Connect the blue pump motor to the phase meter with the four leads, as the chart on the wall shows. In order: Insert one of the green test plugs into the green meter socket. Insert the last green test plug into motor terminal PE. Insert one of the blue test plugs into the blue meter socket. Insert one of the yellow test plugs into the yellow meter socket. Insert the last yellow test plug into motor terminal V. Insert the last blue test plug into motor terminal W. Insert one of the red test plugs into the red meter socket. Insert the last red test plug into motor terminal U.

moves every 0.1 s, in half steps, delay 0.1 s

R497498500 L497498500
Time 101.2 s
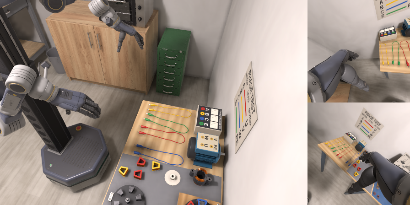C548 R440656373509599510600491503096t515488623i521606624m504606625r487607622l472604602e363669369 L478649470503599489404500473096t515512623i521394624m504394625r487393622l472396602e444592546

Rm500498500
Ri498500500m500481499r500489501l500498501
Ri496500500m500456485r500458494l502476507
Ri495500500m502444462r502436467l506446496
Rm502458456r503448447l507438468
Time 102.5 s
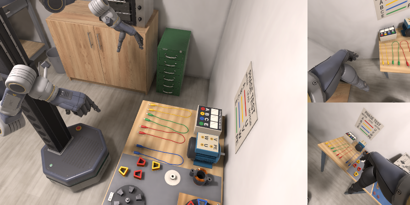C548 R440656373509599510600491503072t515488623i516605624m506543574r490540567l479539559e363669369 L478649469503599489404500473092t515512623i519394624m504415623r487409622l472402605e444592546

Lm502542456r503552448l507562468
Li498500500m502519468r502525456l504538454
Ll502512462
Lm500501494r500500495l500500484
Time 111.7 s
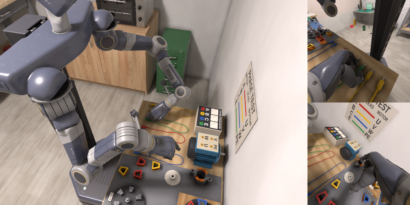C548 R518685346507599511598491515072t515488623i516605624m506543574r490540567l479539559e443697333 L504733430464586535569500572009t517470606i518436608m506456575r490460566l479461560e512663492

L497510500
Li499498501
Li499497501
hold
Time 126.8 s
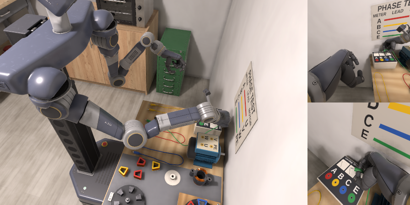C548 R587707406498591542600500506000t518535606i519557607m506544566r490540559l479540553e488672357 L540681460526584453403523488009t518470607i518435608m507457574r490460566l478461560e453704478

hold
Rm500501498r500501499l500501499
hold
R496486498
R494464500497498500500m500501500r499501499l500501499
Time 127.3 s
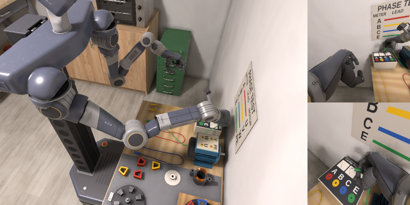C548 R587707406497590542600500506001t518535606i518557607m506544563r490541557l478541551e488671357 L540681460525584453403523488009t518470607i518435608m507457574r490460566l478461560e453704478

R487450500486496499500e511480488
R473448499468490496500
R465460498452484493500t502509494i502491495r500501499
R463478503445482491500t502512493i502489494
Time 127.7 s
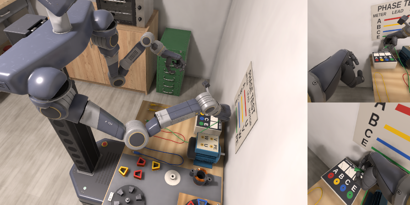C548 R584697405498596526599499511001t518535606i519557607m506545563r490542556l478542551e490668354 L540681460525584453403523488009t518470607i518435608m507457574r490460566l478461560e453704478

R464490504444484490500t502514492i503488493
R466494503444484487500t501515491i503486492
R469496500445484484500t502517489i504484490
R470498502446484483500t502519488i504483489
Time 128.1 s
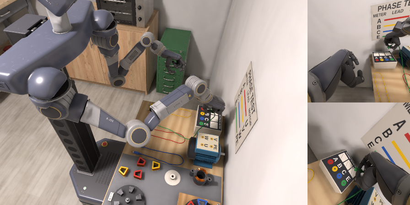C548 R577695404507599484597497525001t518535606i519557607m506545563r490543556l478542551e491667356 L540681461525584453403523488009t518470607i518435608m507457574r490460566l478461560e453704478

R474496503445484481500
R476498502446484480500t502521487i504481488
R479500500448484479500e500500500
R482504500448484476500
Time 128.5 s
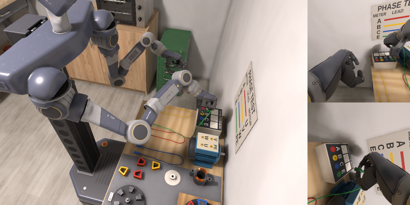C548 R572694403525582448593496538000t518536606i519557608m506545563r490543556l478542551e491667356 L540681461525584453403523488009t518470607i518435608m507457574r490460566l478461560e453704478

R483512499450484474500
R485524497451486473500t502519488i504482488
R489536493461488475500t501515491i503486491m500500499r500501499
R497544490477492485500t501510494i502490494l500500499
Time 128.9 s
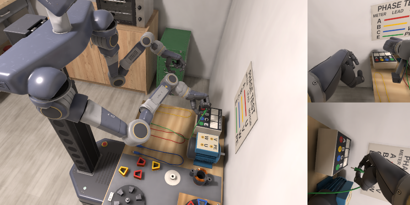C548 R570697402545550427587494550000t518536606i518557608m506545563r490543556l478542551e489670356 L540681461525584453403523488009t518470607i518435608m507457574r490460566l478461560e453704478

R499536490489498493500i502491495
R500516494t501510495l501500500
Rl500500501
hold
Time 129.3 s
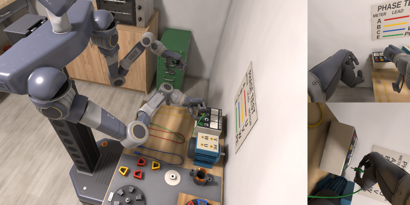C548 R571703401549542424585494552001t518535606i519557608m506545562r490543555l478542550e488672357 L540681460525584453403523488009t518470607i518435608m507457574r490460566l478461560e453704478

hold
R496512498502500499500e502498499
R495524497
R497520497500500497500
